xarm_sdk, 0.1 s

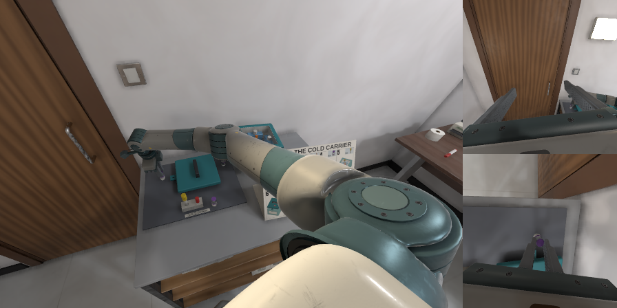R 785 -152 885, 19 -11 -97, 83 -50 22, 20. L 436 473 1554, 89 -36 -27, -32 -93 20, 128. Base. Head -40 44. Camera 119 -50 1570, 55 -46 -70, -64 -77 0
right.set_servo_cartesian([785.3, -151.8, 885.1, 167.0, -0.1, 59.0])
right.set_gripper_position(134)
left.set_servo_cartesian([436.3, 473.4, 1553.9, 144.0, -70.2, 15.6])
left.set_gripper_position(850)
base.move(0.0, 0.0, 0.0)
head.move(-39.7, 44.0)

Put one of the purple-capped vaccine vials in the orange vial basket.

right.set_servo_cartesian([785.2, -152.4, 891.0, 167.0, -0.2, 59.0])
right.set_gripper_position(108)
left.set_servo_cartesian([436.3, 473.4, 1553.9, 144.2, -70.3, 15.4])
